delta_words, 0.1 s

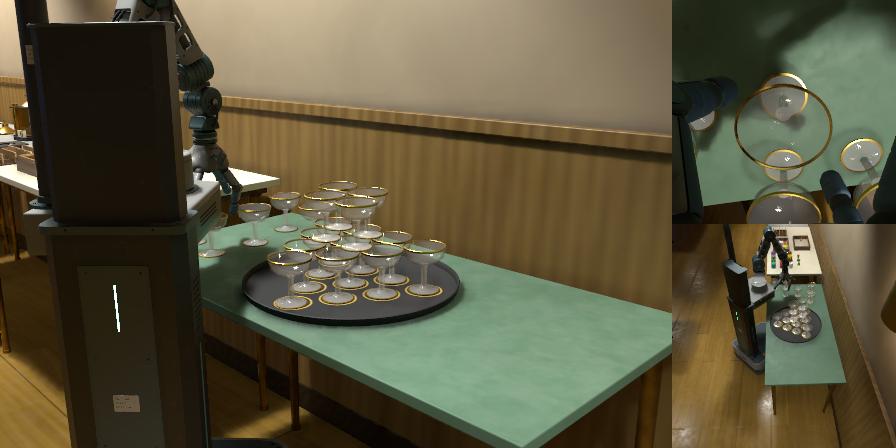R -322 407 1705, 0 100 0, -97 0 22, 105, tips 0 -62 157, 126 0 136, 0 62 158, -126 0 136. Base. Camera 1227, 0 26 97, 100 2 0

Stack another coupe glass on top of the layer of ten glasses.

R down 16 tipaway 0i500500500m500500500r500500500 B500500500
